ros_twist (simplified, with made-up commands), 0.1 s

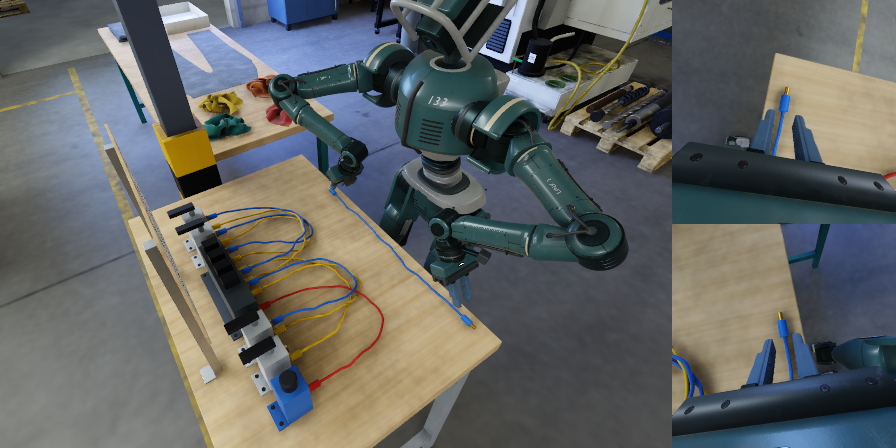R 244 -207 62, -2 -50 -87, -100 0 2, 25. L 245 358 61, 1 50 -86, 100 -2 0, 25. Base. Camera 796 648 870, -38 -60 -70, -83 55 -2

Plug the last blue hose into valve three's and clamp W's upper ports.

right_twist: {linear: {x: 0.005, y: -0.022, z: -0.052}, angular: {x: 0.00, y: 0.00, z: 0.00}}
right_gripper: {position: 0.025}
left_twist: {linear: {x: 0.009, y: 0.031, z: -0.041}, angular: {x: -0.01, y: -0.01, z: 0.11}}
left_gripper: {position: 0.025}
cmd_vel: {linear: {x: 0.000, y: 0.000}, angular: {z: 0.00}}
